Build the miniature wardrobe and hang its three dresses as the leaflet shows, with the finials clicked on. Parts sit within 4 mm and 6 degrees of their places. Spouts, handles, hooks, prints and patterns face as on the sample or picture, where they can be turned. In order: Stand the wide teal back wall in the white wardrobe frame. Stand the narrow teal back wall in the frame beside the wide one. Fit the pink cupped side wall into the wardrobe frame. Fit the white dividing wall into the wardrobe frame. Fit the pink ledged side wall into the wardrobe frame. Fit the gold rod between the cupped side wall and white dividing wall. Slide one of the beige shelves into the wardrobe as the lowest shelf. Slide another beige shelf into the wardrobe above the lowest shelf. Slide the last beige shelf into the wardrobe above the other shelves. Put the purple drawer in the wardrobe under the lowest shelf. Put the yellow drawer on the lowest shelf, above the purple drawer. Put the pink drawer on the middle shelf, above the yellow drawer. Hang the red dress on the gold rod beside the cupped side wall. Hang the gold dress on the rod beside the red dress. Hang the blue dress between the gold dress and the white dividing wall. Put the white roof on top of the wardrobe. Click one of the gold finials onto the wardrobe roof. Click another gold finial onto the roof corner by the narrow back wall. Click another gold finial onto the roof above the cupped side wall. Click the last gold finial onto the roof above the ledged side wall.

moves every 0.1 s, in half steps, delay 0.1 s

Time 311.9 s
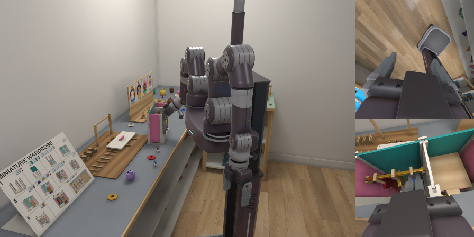C522 R466683689424565509513501599006e517582655 L555666461500600500451500587094e551542477

hold
hold
R498498499500500500507
hold
hold
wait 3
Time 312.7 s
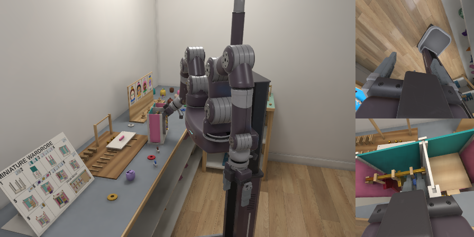C522 R466682689424564509513501599013e517582655 L555666461500600500451500587094e551542477

hold
hold
hold
hold
hold
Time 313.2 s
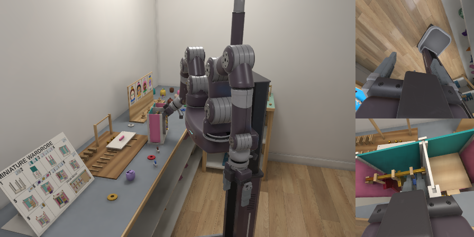C522 R466682689424564509513501599013e517582655 L555666461500600500451500587094e551542477

hold
R503500499
R513496498
R525492495
R539488493
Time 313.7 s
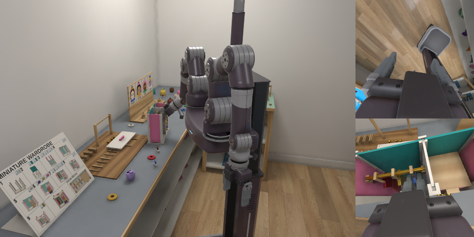C522 R468682689424565509513501599013e518582655 L555666461500600500451500587094e551542477

R551484493
R555480490
R553476489
R549476487
R547474484
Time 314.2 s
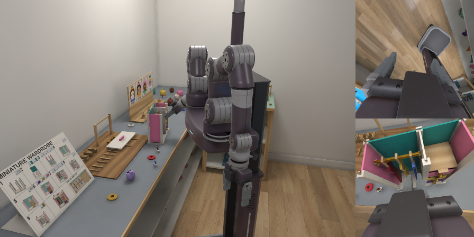C522 R481678687424564510514501599013e526577653 L555666461500600500451500587094e551542477

R540476467
R533482445
R531482424
R533480411
R534482409
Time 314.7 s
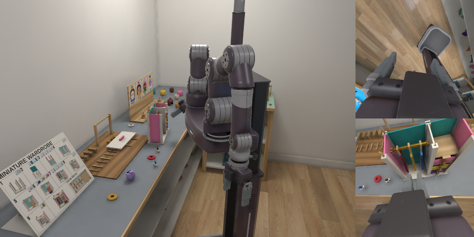C522 R492672676424564510514501599013e534569646 L555666461500600500451500587094e551542478

R531484415
R524486429
R518490444
R512494464
R506496476e504494479
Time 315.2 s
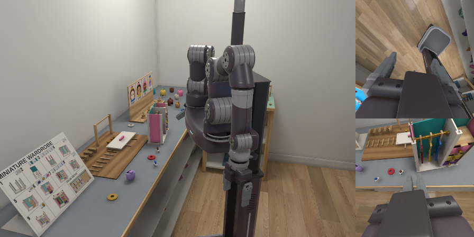C522 R500667655424564510514501599013e540562635 L555666461500600500451500587094e551542478

R503498486
R500498491
R500498496501500498500
hold
hold
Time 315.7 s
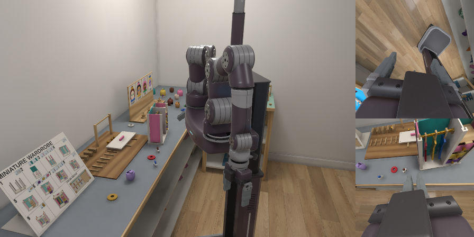C522 R502667652424564510514501599013e540561631 L555666461500600500451500587094e551542478

hold
hold
R497500501
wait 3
B499499503
B498497513
B496495528
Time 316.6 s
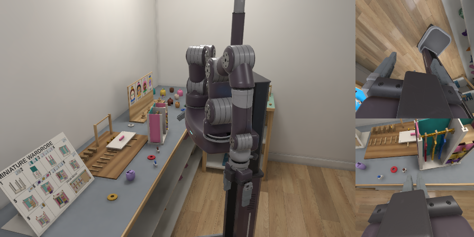C522 R501667651424565510513500599013e540561632 L556666461500600500451500587094e551542478

B494493541
B493490553
B492488562
B490487568
B490487571
